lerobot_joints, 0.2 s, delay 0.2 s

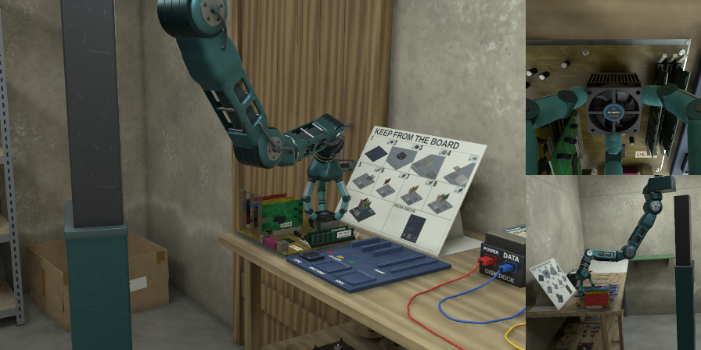R joints -34 28 72 27 -70 135, 475 320 59, 0 0 -100, -25 -97 0, 57, tips 0 -38 152, 34 20 152, -28 16 152. Torso joints 803. Base. Camera -142 -1293 522, 26 94 -21, 96 -27 0
{"j1.pos": -33.6, "j2.pos": 27.7, "j3.pos": 71.7, "j4.pos": 27.5, "j5.pos": -69.8, "j6.pos": 135.1, "grip.pos": 38, "thumb_x.pos": 0.0, "thumb_y.pos": -38.2, "thumb_z.pos": 152.3, "index_x.pos": 34.1, "index_y.pos": 19.7, "index_z.pos": 151.9, "middle_x.pos": -27.9, "middle_y.pos": 16.1, "middle_z.pos": 152.0, "t1.pos": 803.1, "forward.pos": 0.0, "left.pos": 0.0, "turn_left.pos": 0.0}

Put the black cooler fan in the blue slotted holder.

{"j1.pos": -33.4, "j2.pos": 27.7, "j3.pos": 75.8, "j4.pos": 26.9, "j5.pos": -73.4, "j6.pos": 136.9, "grip.pos": 27, "thumb_x.pos": 0.0, "thumb_y.pos": -17.2, "thumb_z.pos": 145.2, "index_x.pos": 9.2, "index_y.pos": 5.3, "index_z.pos": 142.1, "middle_x.pos": -4.4, "middle_y.pos": 2.8, "middle_z.pos": 140.9, "t1.pos": 803.1, "forward.pos": 0.0, "left.pos": 0.0, "turn_left.pos": 0.0}
